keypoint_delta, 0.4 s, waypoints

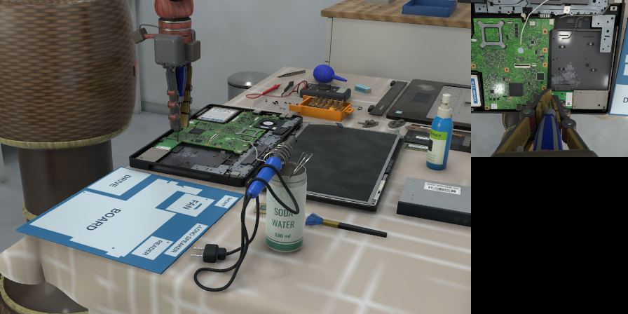R -116 394 1137, -1 100 0, -33 0 -94, 11. Base. Camera 457, 0 39 92, 100 -1 0

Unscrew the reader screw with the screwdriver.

R500502501477499490522499513 B500500500
